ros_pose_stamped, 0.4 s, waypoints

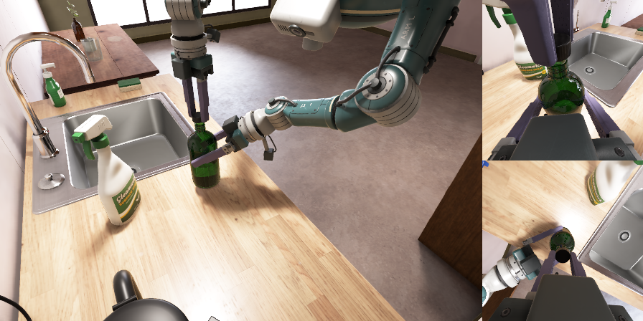R 400 5 1140, 0 0 -100, 50 -87 0, 28. L 404 4 1029, 70 -46 -55, -55 -84 0, 73. Camera 549 582 1471, -31 -71 -63, -91 41 -2
right_pose: {position: {x: 0.3997, y: 0.0048, z: 1.1399}, orientation: {x: -0.966, y: -0.258, z: 0.000, w: 0.001}}
right_gripper: {position: 0.0285}
left_pose: {position: {x: 0.4039, y: 0.0043, z: 1.0295}, orientation: {x: 0.843, y: -0.251, z: 0.456, w: 0.134}}
left_gripper: {position: 0.0727}

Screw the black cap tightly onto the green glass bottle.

right_pose: {position: {x: 0.3997, y: 0.0059, z: 1.1298}, orientation: {x: -0.966, y: -0.258, z: 0.000, w: 0.001}}
right_gripper: {position: 0.0000}
left_pose: {position: {x: 0.4040, y: 0.0044, z: 1.0306}, orientation: {x: 0.843, y: -0.251, z: 0.457, w: 0.135}}
left_gripper: {position: 0.0629}
